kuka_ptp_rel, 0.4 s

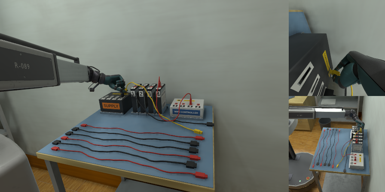R joints -22 78 310 -67 -69 36, 871 135 108, -2 -78 -63, 98 -13 12, 0, tips 12 39 122, 16 61 122, 7 33 70, -8 29 64, -18 31 56. Torso joints 700. Base. Camera 1 -329 386, 88 35 -31, 34 -94 -9

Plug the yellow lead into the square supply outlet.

PTP_REL {A1 2.06, A2 2.04, A3 -18.9, A4 10.67, A5 5.42, A6 -0.05}
SET_thumb({thumb_x 1.4, thumb_y 0.1, thumb_z 0.7})
